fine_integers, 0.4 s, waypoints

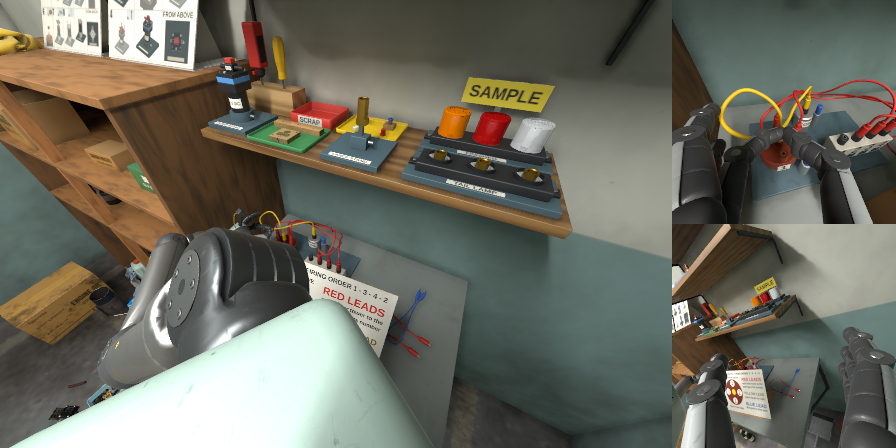R 406 -222 576, 51 86 -7, 80 -50 -34, 126, tips 0 -75 145, 23 74 147, 0 74 147, -23 74 147. L 180 741 197, 88 28 -39, 30 -95 0, 0, tips 0 6 144, 23 -78 145, 0 -5 145, -23 -77 145. Base. Head 61 43. Camera 90 72 812, 35 64 -68, 88 -48 0
40610,-22208,57598,-17131,-6162,-13056,12610,0,-7534,14507,2303,7364,14673,0,7364,14673,-2303,7364,14674,17956,74064,19693,-24575,-3809,-16309,0,0,573,14367,2303,-7752,14498,0,-492,14542,-2303,-7745,14509,0,0,0,10672,7516

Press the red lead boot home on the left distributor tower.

40649,-22131,57598,-17124,-6148,-13055,12610,0,-7529,14510,2303,7360,14675,0,7360,14675,-2303,7360,14675,17526,76808,15575,-24665,-4369,-15639,18,0,-1956,12722,2303,-7821,14515,0,3312,11746,-2303,-7811,14522,5,4,2,10649,7514
